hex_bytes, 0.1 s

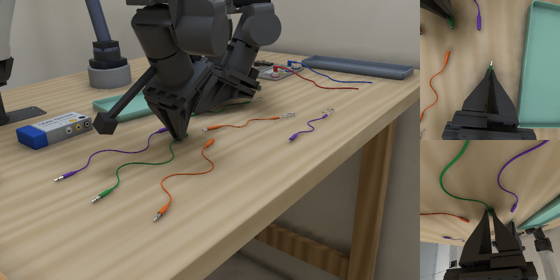R -62 251 613, 21 86 46, -81 -11 58, 9. L -33 251 735, -43 86 -27, -54 0 84, 5. Camera 266, -2 40 92, 100 4 0

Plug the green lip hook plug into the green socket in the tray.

7FF7FC800800800800FFF800800800800800800FFF
